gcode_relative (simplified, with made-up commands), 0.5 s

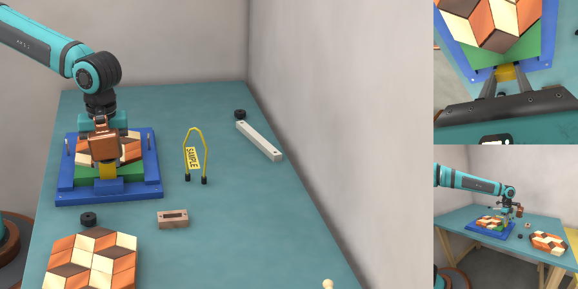R 391 -482 87, 1 0 -100, 97 -26 1, 38. Base. Camera 111 -1746 757, 37 82 -44, 91 -41 0

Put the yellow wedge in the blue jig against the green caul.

G91 G1 X0.2 Y-0.5 Z-10.8 A0.0 B0.0 C0.0 S27.0
